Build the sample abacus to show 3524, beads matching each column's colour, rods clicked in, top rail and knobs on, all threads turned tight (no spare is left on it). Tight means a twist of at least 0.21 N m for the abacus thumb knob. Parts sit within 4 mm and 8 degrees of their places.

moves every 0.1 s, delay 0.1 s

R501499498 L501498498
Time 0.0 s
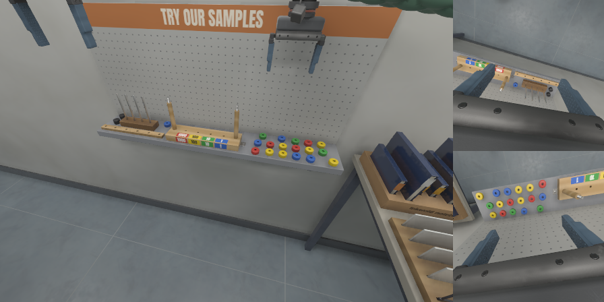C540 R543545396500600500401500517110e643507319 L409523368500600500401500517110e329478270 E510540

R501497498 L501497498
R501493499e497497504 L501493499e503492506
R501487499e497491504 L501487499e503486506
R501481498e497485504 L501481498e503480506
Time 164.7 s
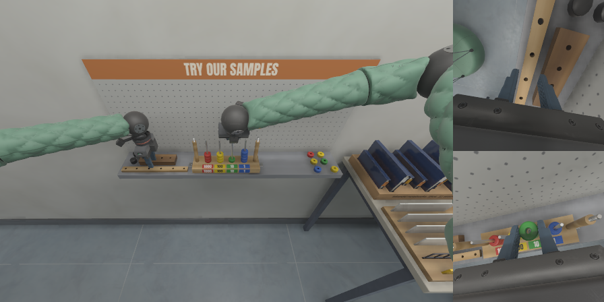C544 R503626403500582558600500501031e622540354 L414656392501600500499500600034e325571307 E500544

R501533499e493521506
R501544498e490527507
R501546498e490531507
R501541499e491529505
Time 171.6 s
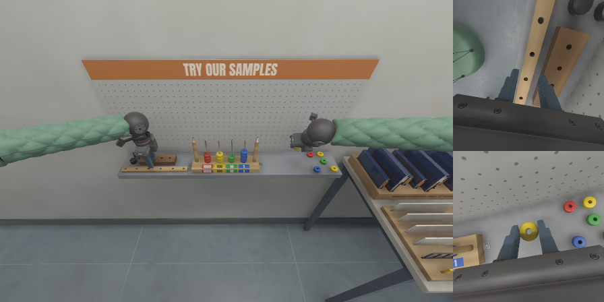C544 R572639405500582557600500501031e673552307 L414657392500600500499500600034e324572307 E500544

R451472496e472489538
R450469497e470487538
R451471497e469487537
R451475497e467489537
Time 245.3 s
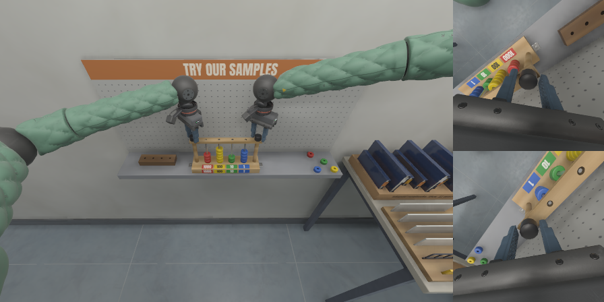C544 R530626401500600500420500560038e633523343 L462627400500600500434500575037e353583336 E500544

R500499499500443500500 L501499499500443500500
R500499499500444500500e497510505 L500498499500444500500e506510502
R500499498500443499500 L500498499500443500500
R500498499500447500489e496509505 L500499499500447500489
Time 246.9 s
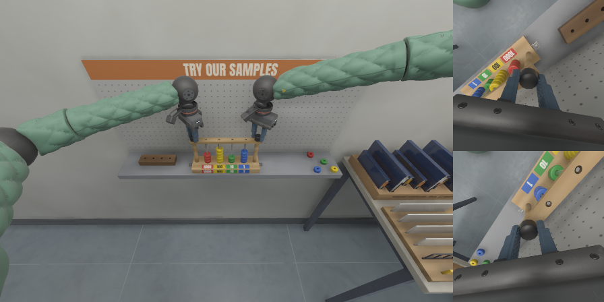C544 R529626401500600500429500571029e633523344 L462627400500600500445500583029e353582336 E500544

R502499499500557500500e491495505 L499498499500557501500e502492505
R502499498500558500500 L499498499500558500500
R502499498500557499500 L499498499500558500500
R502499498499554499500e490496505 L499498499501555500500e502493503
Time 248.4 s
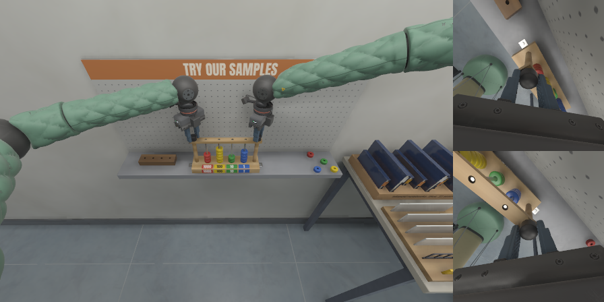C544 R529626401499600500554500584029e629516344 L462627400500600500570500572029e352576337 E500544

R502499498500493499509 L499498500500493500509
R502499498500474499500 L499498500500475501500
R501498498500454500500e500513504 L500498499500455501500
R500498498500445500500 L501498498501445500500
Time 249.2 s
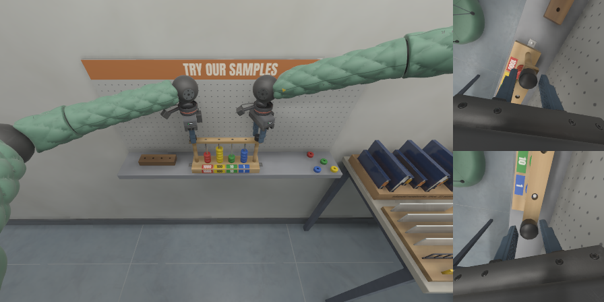C544 R530626401500600500461500592038e632521344 L462627400500600500480500598038e353580337 E500544

R500498499500442500500e498511505 L500499499500442500500e505510502
R500499499500442500500 L500499499500442500500
R499499499500442500500e497511505 L500498499500442500500
R500499498500443500500 L501499498500443500500
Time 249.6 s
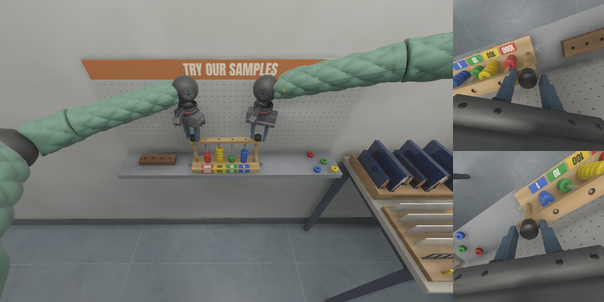C544 R530626401500600500402500522038e633524343 L462627400500600500409500541038e354583336 E500544

R500498499500443500500e498510504 L500498498501443500500
R500499499500443500500 L500499498501443500500e505509501
R500498499501447500488 L500499499500447500488
R500499498501467500500 L500499499500467500500
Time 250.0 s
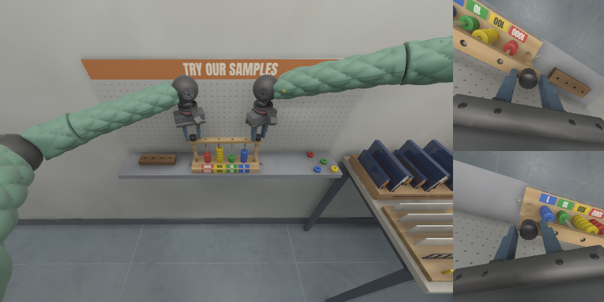C544 R530626401500600500418500443038e634526344 L462626400500600500408500461038e354587336 E500544

R501499499500493500500 L500499499500493500500
R500498499500522500500e493500505 L500498499500522500500
R500498499500543500500 L500498499500542500500
R500498499500553500500e492497505 L500498499500552500500
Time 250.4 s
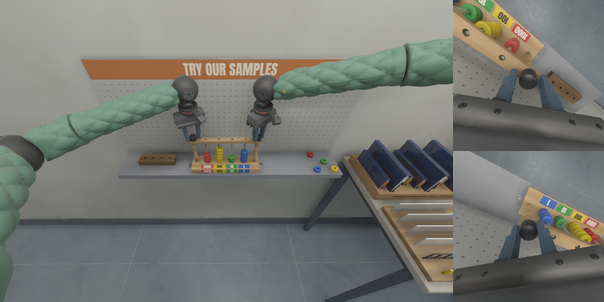C544 R530626401500600500416500445029e635527343 L462627400499600500407499464038e355588336 E500544

R500498499500554500497 L500499499500554500500
R501498499500554500497e491497505 L500499499500553500500
R501498499500555500497 L500499499500554500496
R501498499500554500500 L500499499500554500500e502492504
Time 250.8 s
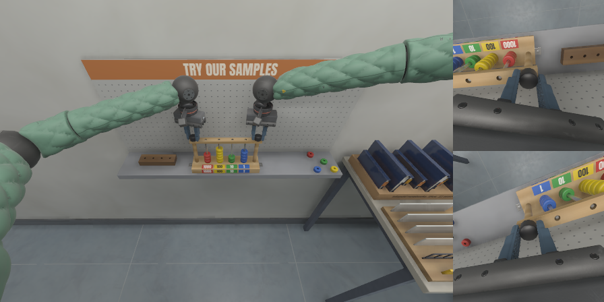C544 R529626401500600500402500521029e633524344 L462627401500600500408500540029e354585336 E500544

R501498499500554500500 L499499499500555500500
R501498499500553500500e491497505 L499499499500553500500
R502498499500555500500 L499499499500554501500
R502498499500555500500e492496504 L499499499500554501500
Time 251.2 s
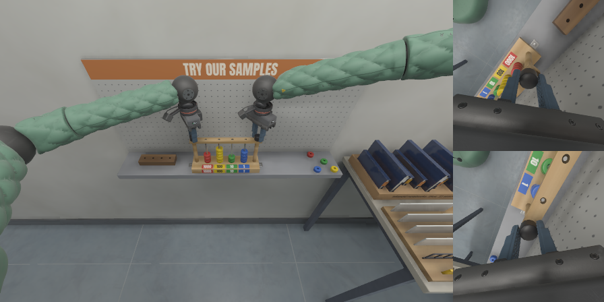C544 R529626401500600500445500584029e632522344 L462627400500600500464500593029e353581337 E500544

R502498499500551500500 L499499499500551500500
R502498498500533500500 L499499499500533500500
R502498498 L499499499500513501500
hold
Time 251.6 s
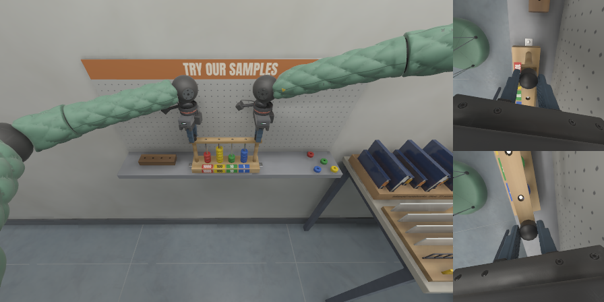C544 R529626401499600500501500600029e631519344 L462626400501600500521500598029e353579337 E500544

R502498498500500499490 L499499499500500501490
hold
hold
hold
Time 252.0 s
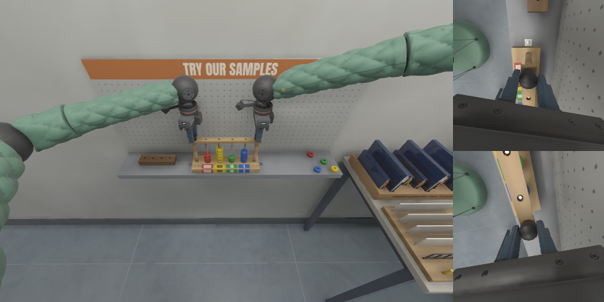C544 R529626401500600500501500600028e631519344 L462626400500600500522500598029e353579337 E500544

R502498498500501500500 L499499499500501500500
R502498498500510500500 L499499499500509500500e505498504
R502498498500517500500 L499499499500516500500
R502498498500513500500 L499499499500513500500
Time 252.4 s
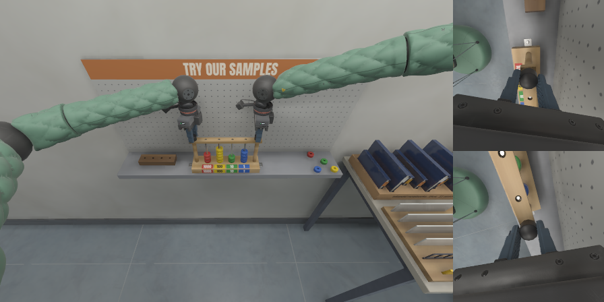C544 R529626401500600500510500599028e631519344 L462627400500600500531500595029e353578337 E500544

R502498498500506500500
hold
hold
R502498498500511500500e492500505 L499499499500510500500
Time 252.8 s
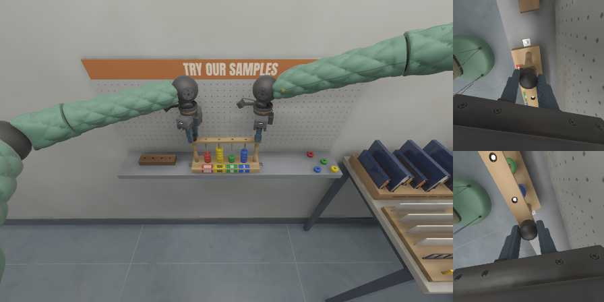C544 R529626401500600500518500598028e631519344 L462627400500600500539500592029e353577337 E500544

R502498498500519500500 L499499499500518500500
R502498498500515500500 L499499499501514501500
hold
hold
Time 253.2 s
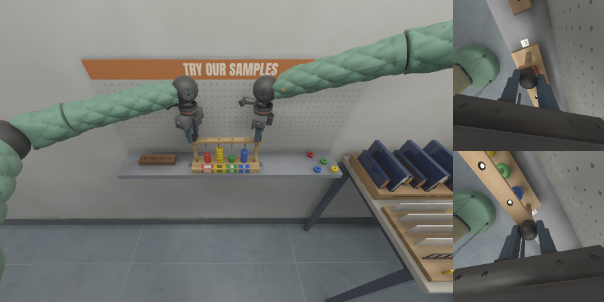C544 R529626401500600501535500594028e630517344 L462627400500600500554500584029e353577337 E500544

L500499499500510500500
L499499499500519500500
L499499499500515500500
L500499499
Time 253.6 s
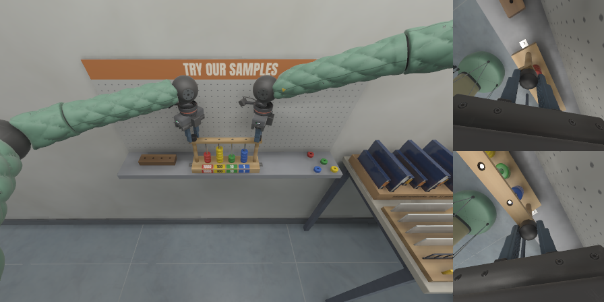C544 R529626401499600501536500593028e630517343 L462627400500600500567500575029e352577337 E500544

L500499499500502500500
hold
hold
R500499499500500500500 L500498499500500500500
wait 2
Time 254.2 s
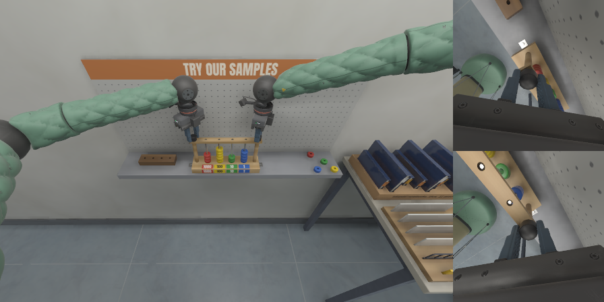C544 R529626401499600501536500593028e630517344 L462627400501600500568500573029e352576337 E500544

hold
L500499499
hold
hold
hold
R500499499500500500522 L500499499500500500521
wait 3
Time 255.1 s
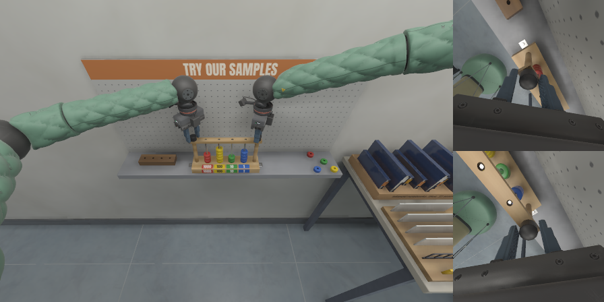C544 R529627401499600500536500593036e630518344 L462627401500600500568500573037e352577337 E500544

hold
R501493498 L500493498
R501485498500500499500 L500485498
R503475495 L499475496501500501500
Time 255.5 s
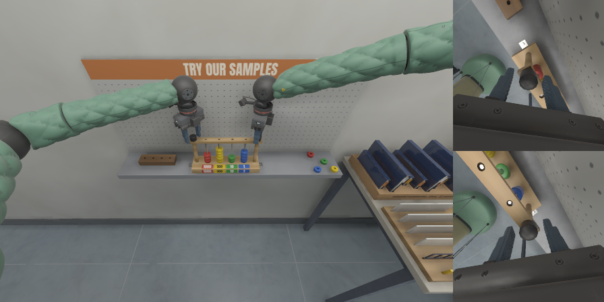C544 R529626401499600500536500593050e630517343 L462627400501600500568500573050e352576337 E500544

R506466490 L495466491
R515464481e516488484 L487464480
R524469469e525489477 L477469468
R529475461e531494472 L471475461
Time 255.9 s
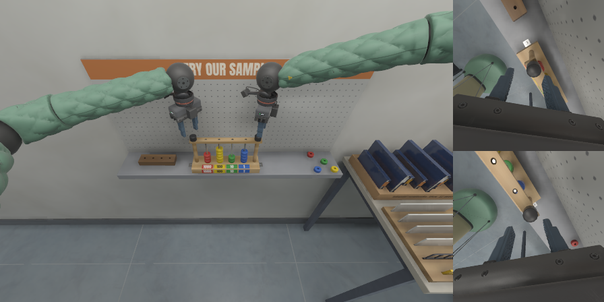C544 R532614397500600500536499593050e635511337 L459614396500600501568500573050e349571335 E500544

R531477459e532497470 L470477459
R530480462e530499470 L471479461
R526482467499500500500e526500473 L475481467499500500500
R521486474e520502479 L480486474
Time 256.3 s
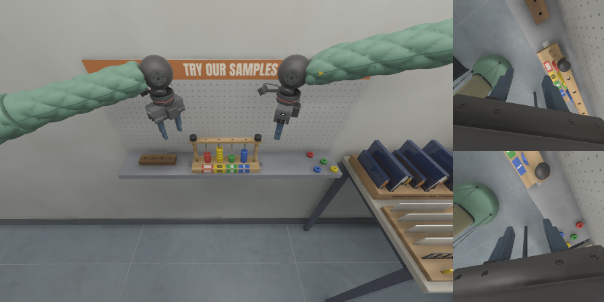C544 R545604382500600501536499593050e650508324 L447604381500600501568499573050e336567324 E500544

R513491484e511502489 L488491483
R507496491e503502497 L493495491
R503498496
hold
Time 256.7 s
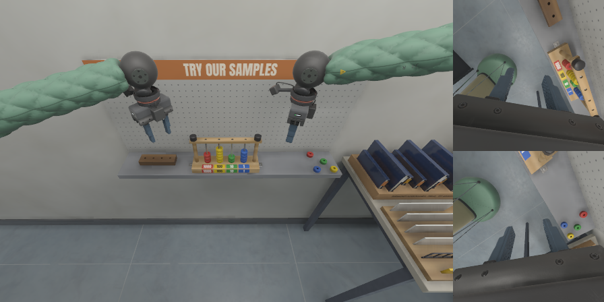C544 R551600375500600500536500593050e657508316 L441600374500600501568500573050e330564317 E500544

hold
hold
hold
L500498498
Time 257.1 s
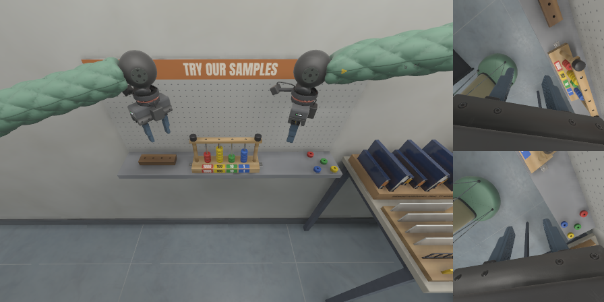C544 R551600374500600500536500593050e657508315 L441600373500600500568500573050e330564317 E500544

R500498498 L500498498
hold
hold
R500499499
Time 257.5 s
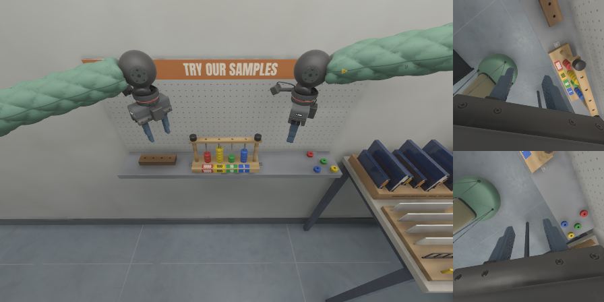C544 R551600374500600500536500593050e657508315 L441600373500600500568500573050e330564317 E500544

hold
hold
hold
hold
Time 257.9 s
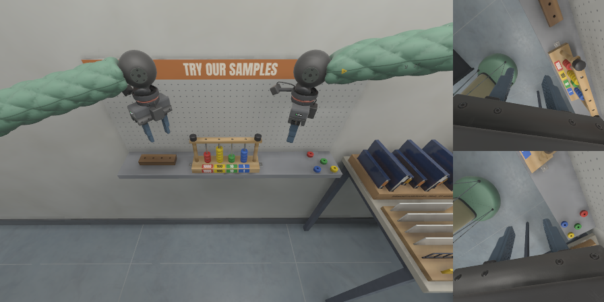C544 R551600374500600500536500593050e657508315 L441600373500600500568500573050e330564317 E500544

hold
hold
hold
hold
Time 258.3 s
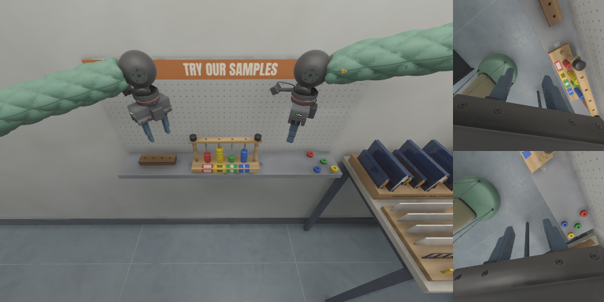C544 R551600374500600500536500593050e657508315 L441600373500600500568500573050e330564317 E500544

done
